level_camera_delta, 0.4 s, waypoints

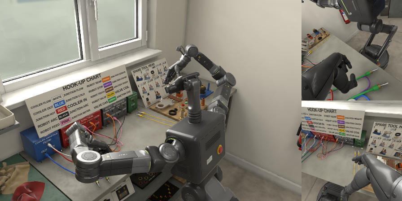R 147 643 1465, -15 79 -60, -70 34 62, 96, tips 15 -12 123, 21 106 124, 4 106 125, -13 107 122, -28 104 102. L -223 901 1019, 12 97 -20, -86 0 -51, 9, tips 17 -30 106, 18 -64 108, 7 -44 74, -10 -40 66, -22 -39 60. Base. Camera 974, 1 47 88, 100 -2 0

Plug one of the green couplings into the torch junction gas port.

Rt500500500 L519571456500500500502t500501500i499499500r500500500l500500500
